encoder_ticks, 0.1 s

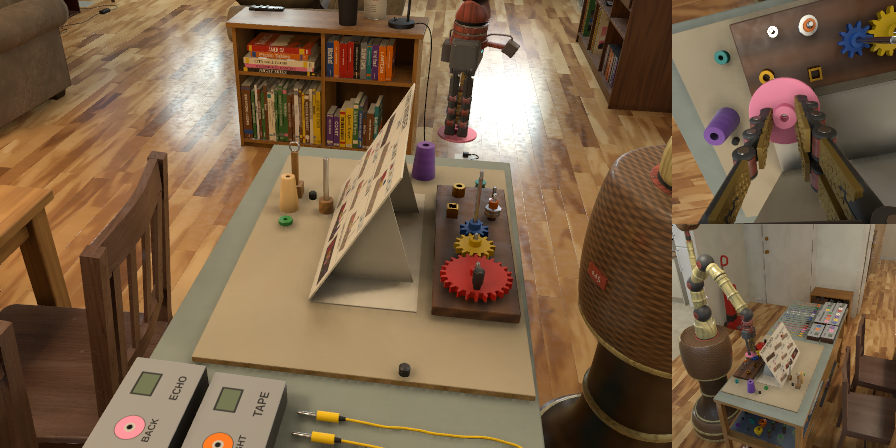R joints 35 -3 34 106 -1 42 -4, 408 -268 221, 1 -2 -100, 50 86 -1, 23. Torso joints 248. Base. Camera 886 885 751, -16 -83 -53, -98 19 0
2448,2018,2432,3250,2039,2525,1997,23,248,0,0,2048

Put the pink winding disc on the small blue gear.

2368,1967,2431,3300,2048,2537,2070,16,248,0,0,2048
